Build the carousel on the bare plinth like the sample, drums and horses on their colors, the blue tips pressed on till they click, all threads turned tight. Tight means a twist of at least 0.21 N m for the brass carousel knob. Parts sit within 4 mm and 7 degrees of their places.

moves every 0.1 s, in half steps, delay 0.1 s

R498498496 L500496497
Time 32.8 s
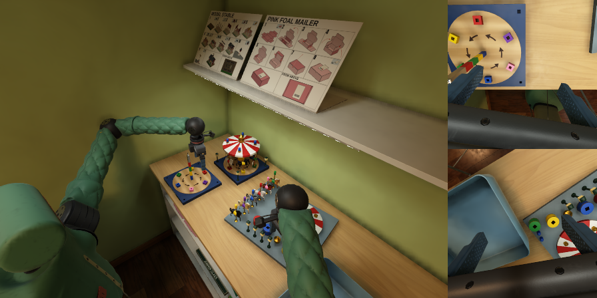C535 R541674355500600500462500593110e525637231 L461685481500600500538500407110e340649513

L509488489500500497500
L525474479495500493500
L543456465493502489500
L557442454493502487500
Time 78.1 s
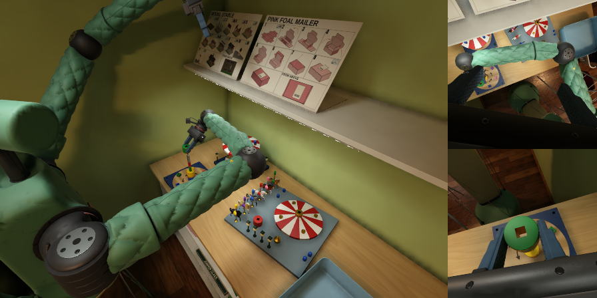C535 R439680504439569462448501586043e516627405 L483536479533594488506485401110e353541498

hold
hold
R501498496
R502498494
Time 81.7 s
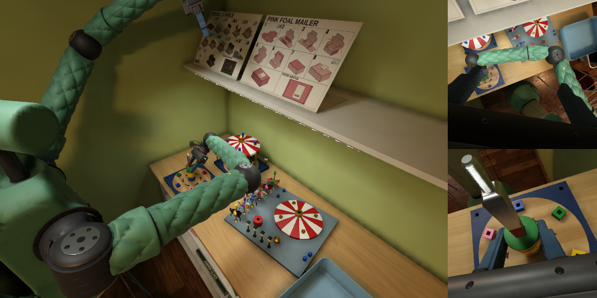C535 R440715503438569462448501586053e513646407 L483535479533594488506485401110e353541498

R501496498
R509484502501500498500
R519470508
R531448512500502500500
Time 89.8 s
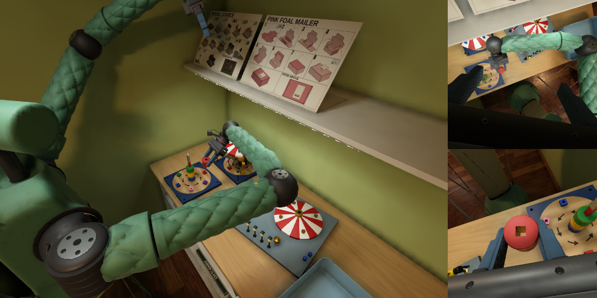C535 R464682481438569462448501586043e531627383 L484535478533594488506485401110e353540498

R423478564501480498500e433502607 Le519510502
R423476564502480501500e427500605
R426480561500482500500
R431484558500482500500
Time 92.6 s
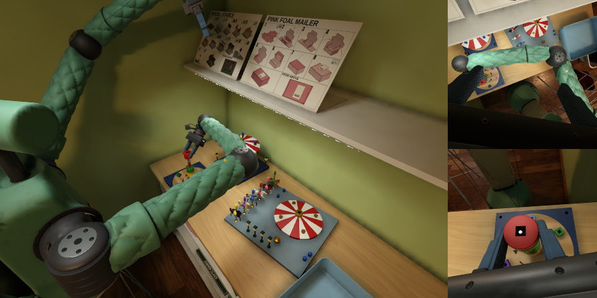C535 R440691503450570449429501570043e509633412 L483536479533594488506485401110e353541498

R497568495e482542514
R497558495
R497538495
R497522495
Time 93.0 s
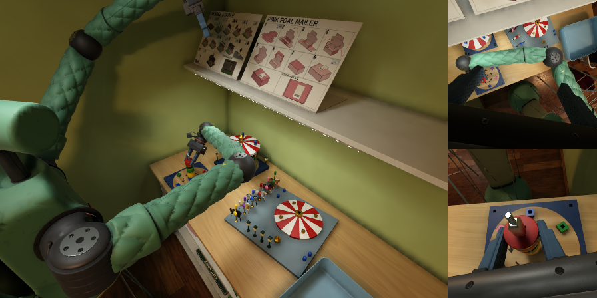C535 R440704503450569448429501570043e508639413 L483536479533594488506485401110e353541498

R497508495
hold
hold
hold
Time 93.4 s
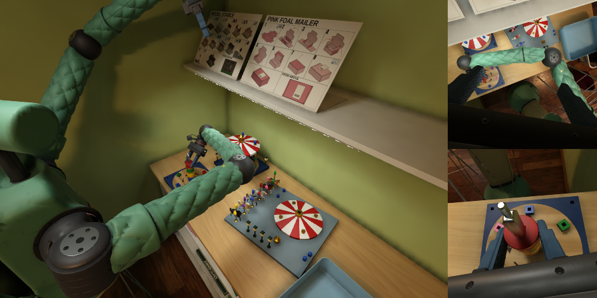C535 R440707503450569448429500570043e507641413 L483535479533594488506485401110e353541498

R500498497
hold
hold
hold
R500496497
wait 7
R501496496500500500515
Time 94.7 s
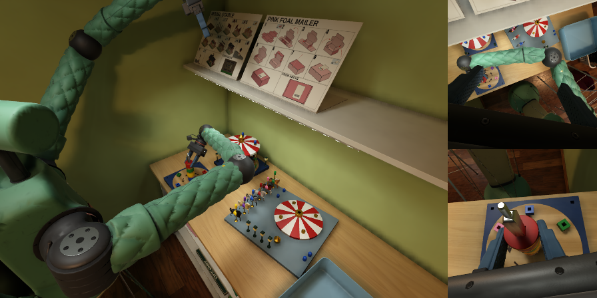C535 R440707503450570448429501570043e508641413 L483535479533594488506485401110e353541497

hold
hold
hold
R500496497
R506486505
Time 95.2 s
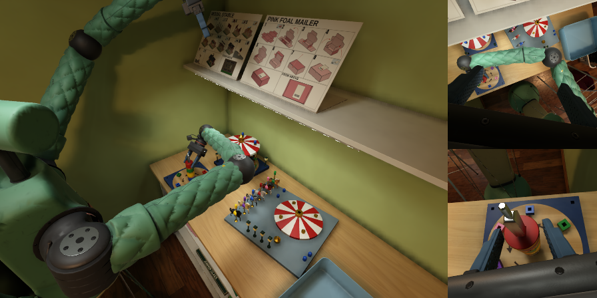C535 R440707503450570448429501570058e508641413 L483535479533594488506485401110e353541497

R516472515
R535456530503504500500
R550446537505510497500
R560462499506518492500
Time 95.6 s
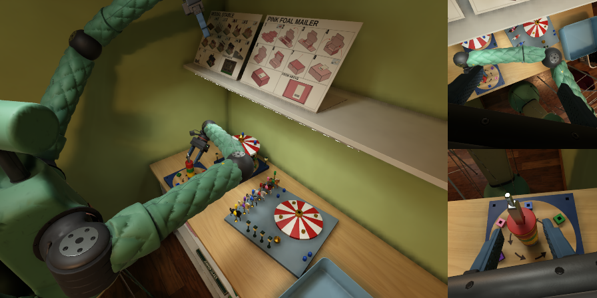C535 R446700508449570450430500572058e507638414 L483536479533594488506485401110e353541497

R561486449509528489474e569482429
R559504416511534486500e589484397
R552508409511534486500e583488392
R546510409508532486500e572490393
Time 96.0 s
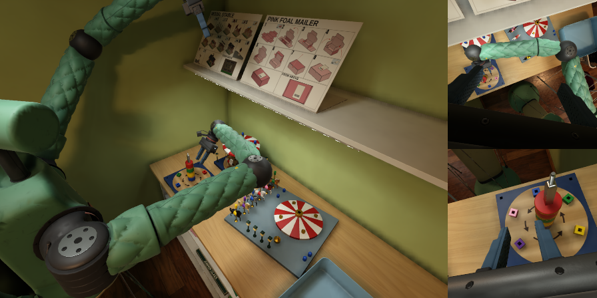C535 R459698495447579468449500586032e526631393 L484536478533594488506485401110e353541497

R547512412507532485500e562490396
R547510415507532485500e555488395
R547510415507532485500e549486393
R550512412504534485500e544486397
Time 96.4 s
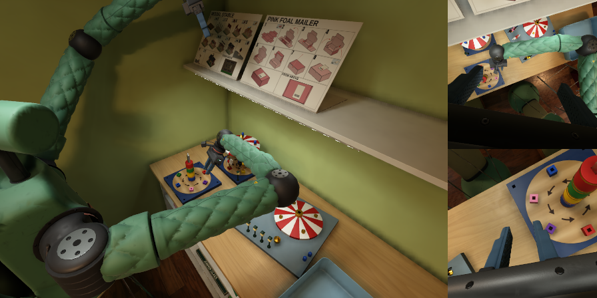C535 R469701479450585484469500595032e536627374 L483535478533594488506485401110e353541498

R551510413502534484500e534484399
R554510413501534483500e530482398
R551512413501532483500e523486403
R553510417501532483500e518486407
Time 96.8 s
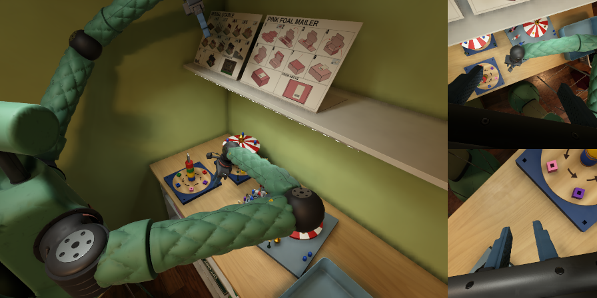C535 R482704457460592499497500600032e546621343 L484535478533594488506485401110e353541498

R556514414498532483500e512488410
R559512419498532483500e508492412
R561512420497532485500e506494413
R567512418495532483500e502494417
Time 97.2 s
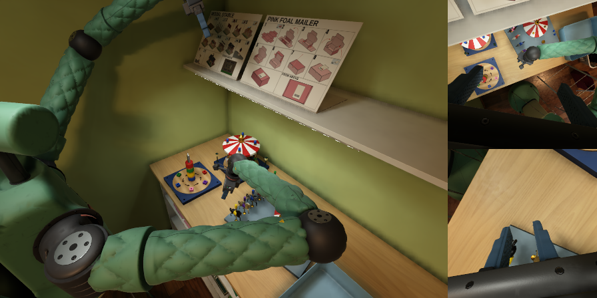C535 R495708439472596507522500598032e548618320 L484536478533594488506485401110e353542497

R568512421494532482500e500494423
R569516422494534482500e497502423
R572514425492532484500e495504429
R572514425491532485500e493506435
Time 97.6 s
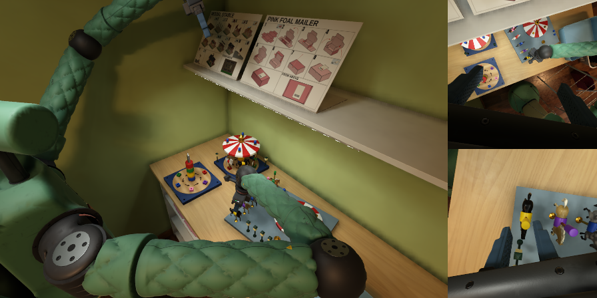C535 R509711424484598508542499591032e548617306 L484536478533594488506485401110e353541498

R571512426491532485500e492502440
R574514423490534484500e490508441
R571512426490532487500e490506449
R560510438490524490500
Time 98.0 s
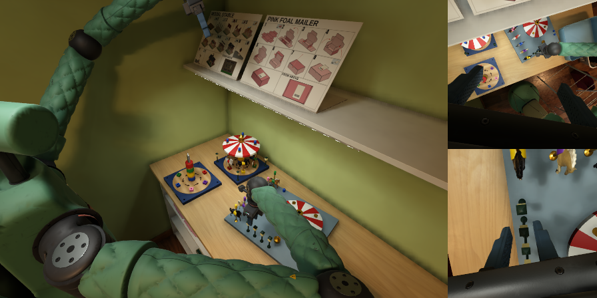C535 R526715408496600504563500578032e546617289 L484535478533594488506485401110e353541498

R544506454495514493500
R524502476
hold
R497496500498500499500
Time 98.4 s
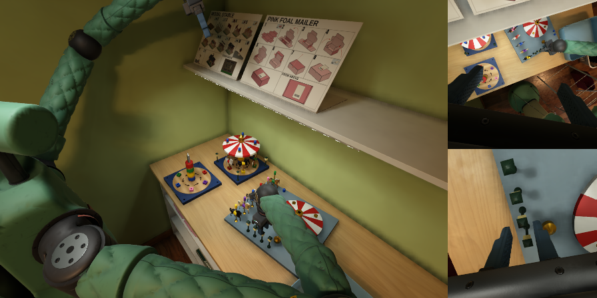C535 R534716400500600501570499572032e543619280 L484535478533594488506485401110e353542498

hold
R496498502
R496512502
R496530502498500499500
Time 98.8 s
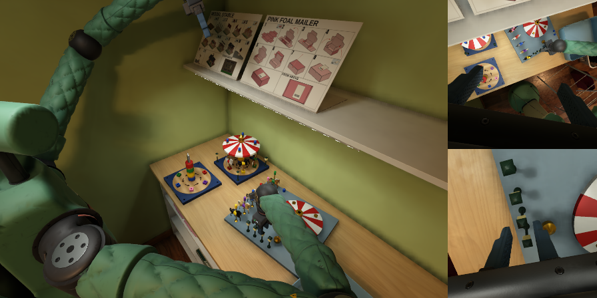C535 R534717400500600500570500571032e544619280 L484536478533594488506485401110e353542498

R494536501
R496528502
R497514500500500500500
hold
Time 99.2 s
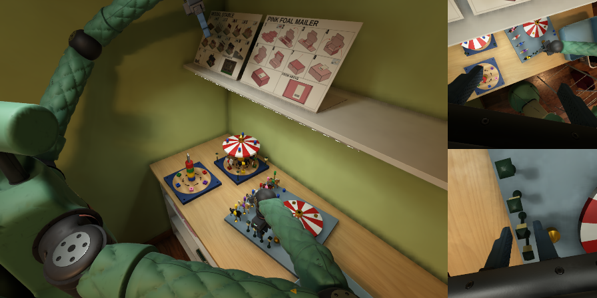C535 R534724400500600499570500571032e544621283 L484536478533594488506485401110e353541498

hold
R497496500500500500468
hold
hold
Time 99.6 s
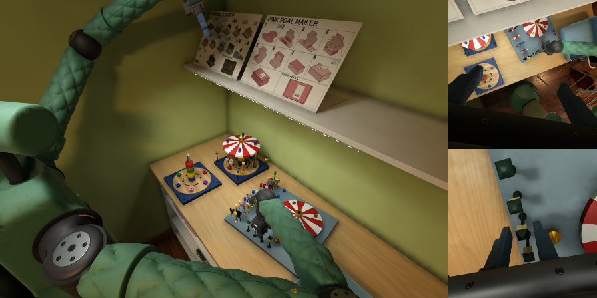C535 R534724400500600499570500571024e545621284 L484535478533594488506485401110e353541498

hold
hold
hold
R497488500
R497472500e502486507
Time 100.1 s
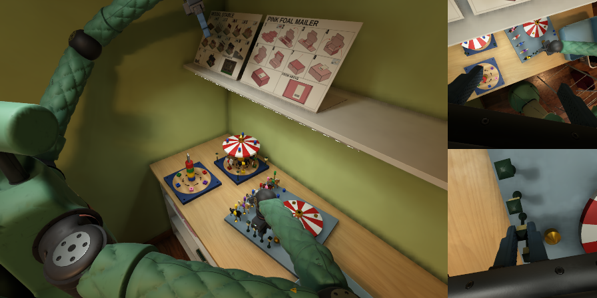C535 R534724400500600499570500571016e545621284 L484536478533594488506485401110e353541498

R497454513
R497440539500502500500
R496436566500504500500
R496438586
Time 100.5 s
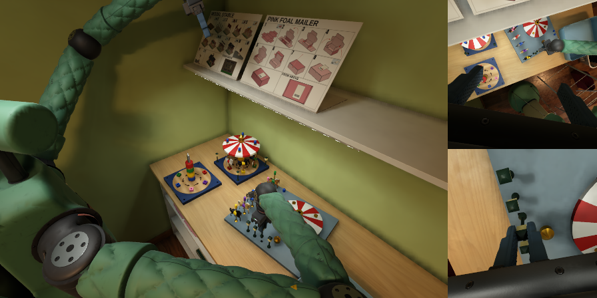C535 R534716404500600500570500571016e545618286 L484535478533594488506485401110e352541498

R491446592498504499500e514472598
R485452596e511474606
R478452595500504500500e506476605
R470458593e504484605
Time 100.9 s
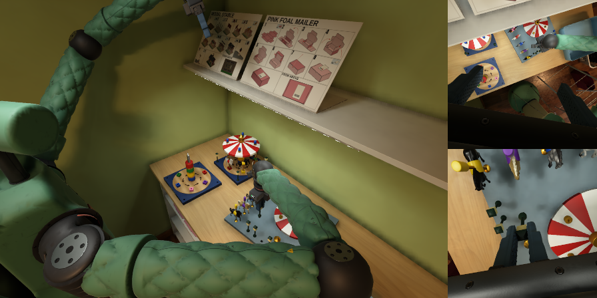C535 R532703427500600499573501569016e548610309 L484536479533594488506485401110e353542498

R461464594501504498500e500484607
R451474594501504498500e496490612
R443482588501504498500e492496606
R436492584500504500500e488500608
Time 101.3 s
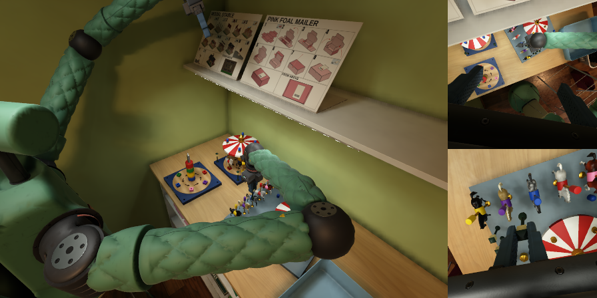C535 R523697447500600499575500567016e547606330 L484535478533594488506485401110e353541498

R428502578500504500500e485506606
R417510572502504501500e482510603
R415514565503504500500
R415518563501504498500
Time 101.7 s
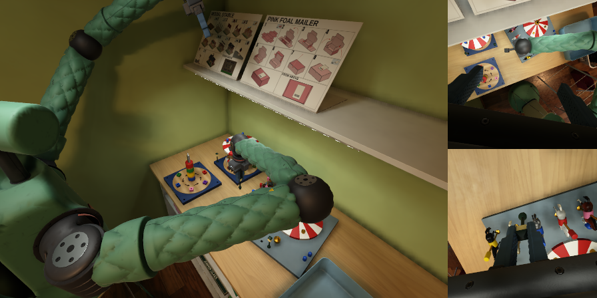C535 R507699464500600499577501564016e543606351 L484536478533594488506485401110e353541498

R419520563500504500500
R419522566e466522604
R424524570500504500500e462520603
R432526579e459526600
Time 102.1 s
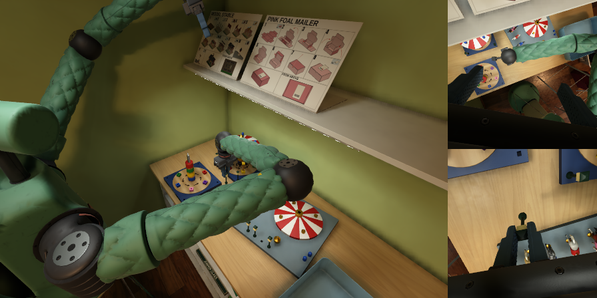C535 R492703476500600499578501562016e539608366 L484535478533594488506485401110e353541497

R445534582503504500500
R465544580503504500500
R483546563
R494544533500502500500
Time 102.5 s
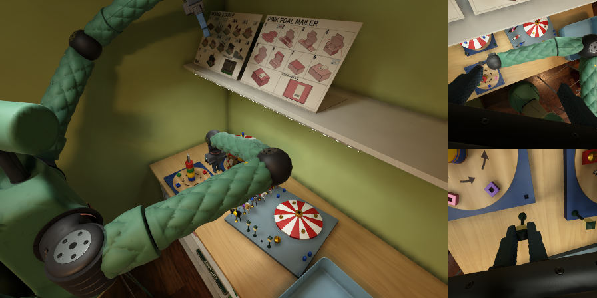C535 R481711494500600499580500560016e530614385 L483536479533594488506485401110e353541497

R499528507
R501514496
R501500496
hold
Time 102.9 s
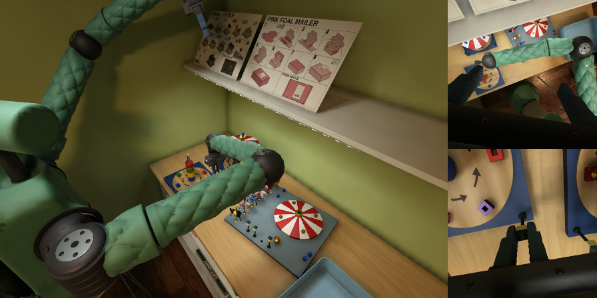C535 R480718498500600499581500559016e528619390 L483535478533594488506485401110e353541497

hold
R502502497
R505504497
hold
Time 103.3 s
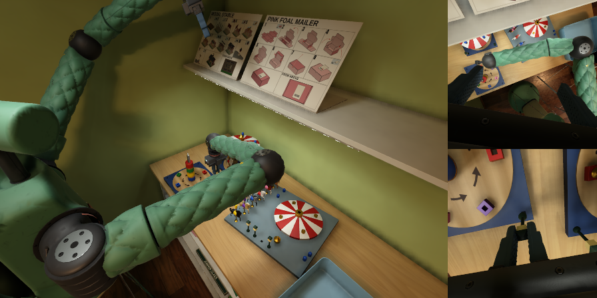C535 R480719498500600499580500559016e528619389 L483535479533594488506485401110e353541497

R500498497
hold
hold
R500498497
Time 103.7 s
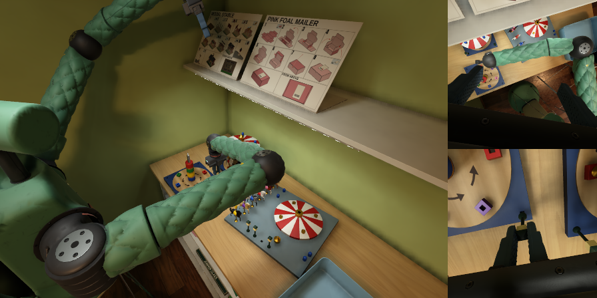C535 R481719498500600499581500559016e528619389 L483536478533594488506485401110e353541497

R500502497
R500504497
R500506497
R498506499
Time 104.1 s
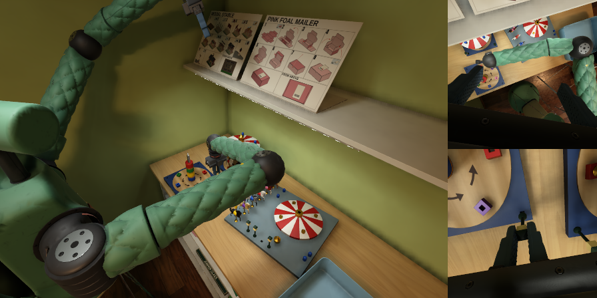C535 R481720498500600499581500559016e528620389 L483535478533594488506485401110e353541497

R500508497
R500508497
R500508497
R498508499
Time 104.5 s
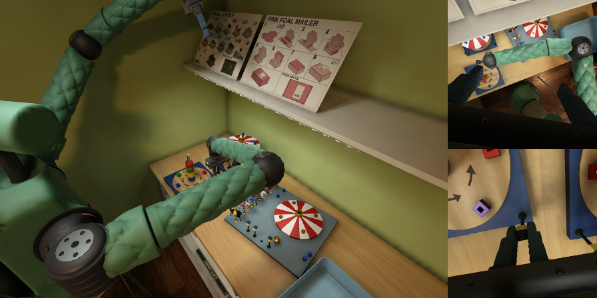C535 R481722498500600499581500559016e528621390 L483536478533594488506485401110e353541497

hold
R500496497
hold
hold
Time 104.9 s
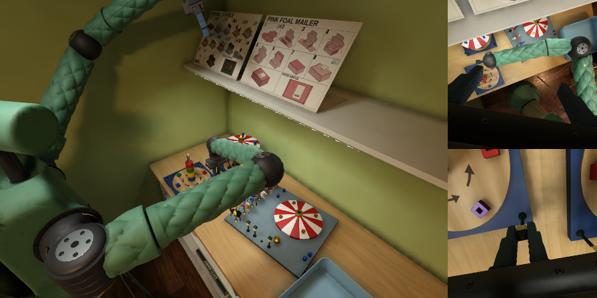C535 R481723498500600499580500559016e528622390 L483536478533594488506485401110e353541497

hold
hold
hold
R498498499500500500516
hold
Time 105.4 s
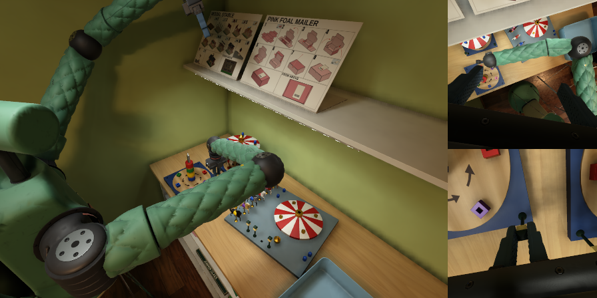C535 R481723498500600499581500559016e528622390 L483535478533594488506485401110e353541497

hold
hold
R500494497
R500478497
R500458497
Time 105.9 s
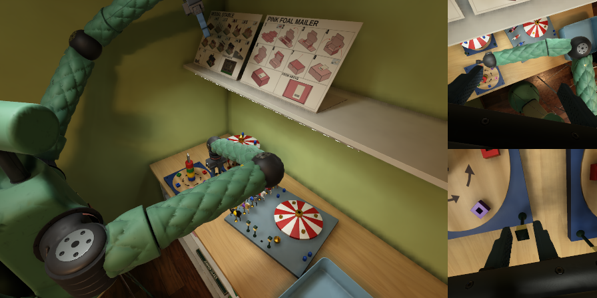C535 R481723498500600499580501559032e528622390 L483536479533594488506485401110e353541497

R503434487501498498500
R511416470
R524426447500496500500
R537452425
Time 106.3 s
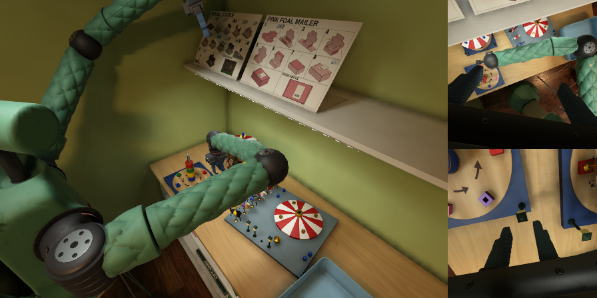C535 R483708494501600500580499560032e532613381 L483535479533594488506485401110e353541497

R544474410499496502500e536488422
R546488406500496500500e536492416
R547492405500496500500e533502416
R545494405500496500500e530502414
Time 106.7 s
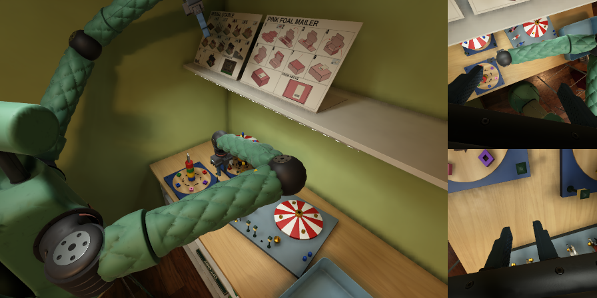C535 R491704478501600500578499563032e538609367 L484535478533594488506485401110e353541497

R546494404500496500500
R545492405498496499500
R543492407497496500500
R542494408499496502500
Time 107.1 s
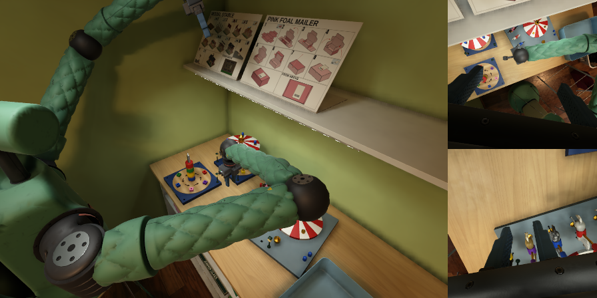C535 R502703457501600501576499565032e545609344 L484536478533594488506485401110e353541497

R545494405500496500500e512506405
R543492407500496500500e506504408
R545492408498496499500e503504406
R544494410498496499500e499508408
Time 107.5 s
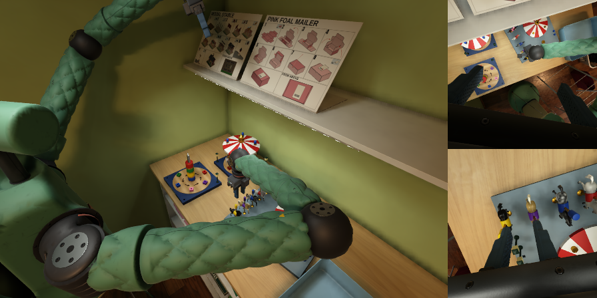C535 R513702434500600501574500567032e548609315 L484535478533594488506485401110e353541498

R543496407500496500500
R542502411500496500500
R536528422498496499500
R528554436498496499500
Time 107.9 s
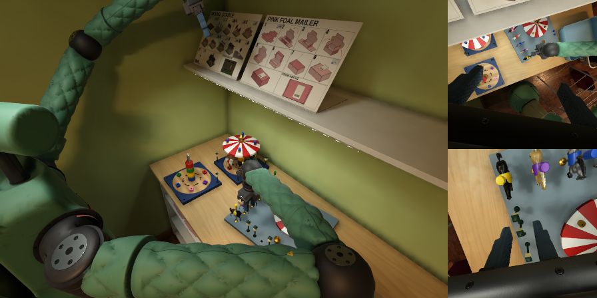C535 R523703414500600501572499570032e546613293 L484535478533594488506485401110e353542498

R518560461e498526486
R508552483500498500500e502516507
R500530497500498500500
R496508499
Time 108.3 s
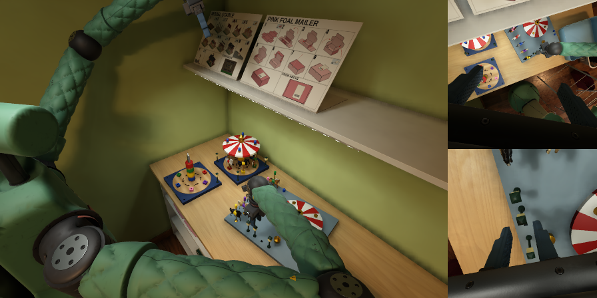C535 R527714407500600501570499571032e546617289 L484536478533594488506485401110e353542498

hold
hold
hold
L496498499
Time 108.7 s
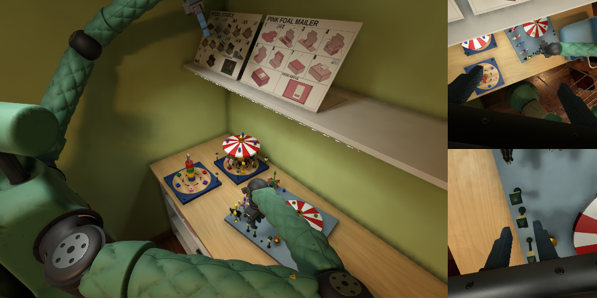C535 R527716407500600500570499571032e546617289 L484535478533594488506485401110e353542498

hold
R496496505
hold
hold
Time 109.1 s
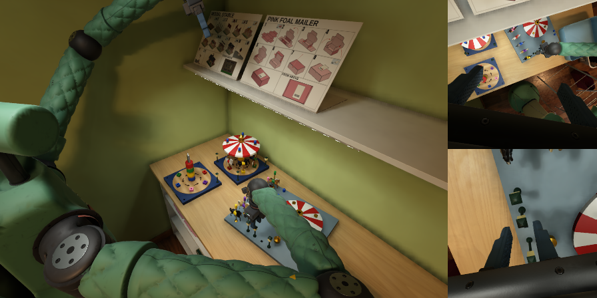C535 R527716407500600500570499571032e546617290 L484536478533594488506485401110e353542498

hold
hold
R497518498
R497538498
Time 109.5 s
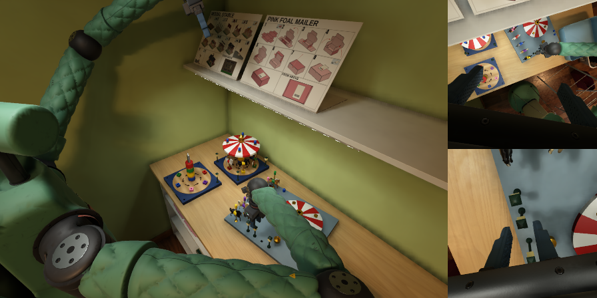C535 R527715408500600500570499571032e546617290 L484536478533594488506485401110e353542498

R497538498499500502500
R498528499
R496514499
R496502499
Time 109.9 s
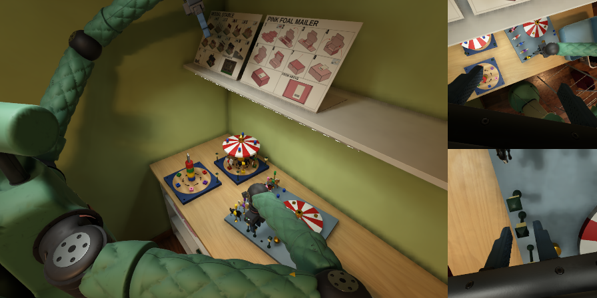C535 R527724407499600500570501571032e546621292 L484536478533594488506485401110e353542498

hold
R497496500498500499468
hold
hold
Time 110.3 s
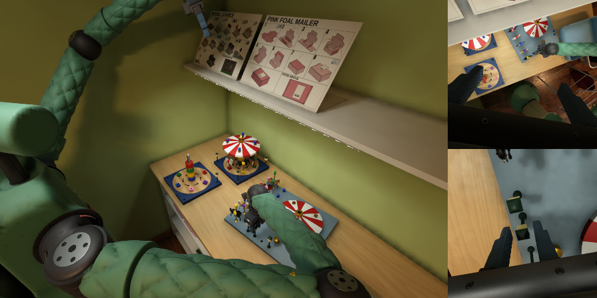C535 R527724407500600500570501571032e546621292 L484535478533594488506485401110e353542498

hold
hold
hold
R497494498
R497478498
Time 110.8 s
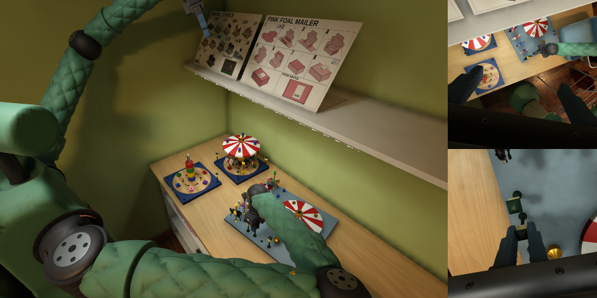C535 R527724407500600499570501571016e546621292 L484536478533594488506485401110e353542498

R497454500e500484500
R497424500e498470496
R494402501500502500500
R490390510
